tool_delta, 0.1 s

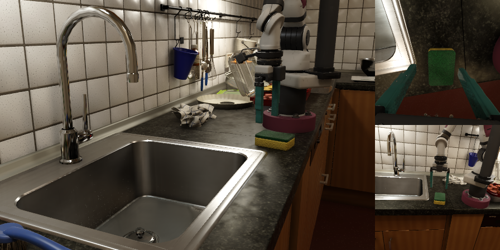R 217 216 955, 3 100 4, 64 -5 77, 79. Camera 1164, 0 25 97, 100 0 0

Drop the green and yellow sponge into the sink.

R485517508496502492500
